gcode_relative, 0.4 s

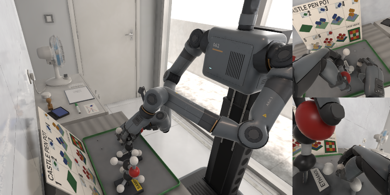R 564 -167 841, 65 5 -76, 56 -71 44, 18, tips 17 30 123, 25 64 125, 6 66 124, -13 40 60. L 545 -73 947, -25 -39 -89, -94 -11 31, 87, tips 16 3 124, 29 -101 125, 6 -101 125, -13 -40 64. Base. Camera 839 536 1481, -44 -76 -47, -87 49 2

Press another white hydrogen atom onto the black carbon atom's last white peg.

T1 G91 G1 X1.7 Y-0.7 Z-0.9 A0.0 B0.0 C0.0 S4.9
T1 M100 (thumb) -2.9 -17.7 10.1
T1 M100 (index) 0.0 9.2 4.3
T1 M100 (middle) 0.0 8.1 4.2
T1 M100 (ring) 0.0 1.0 -1.7
T2 G91 G1 X0.0 Y0.0 Z0.0 A0.0 B0.0 C0.0 S71.7
T2 M100 (middle) 0.0 1.3 0.1
T2 M100 (ring) -0.1 -0.1 -3.9
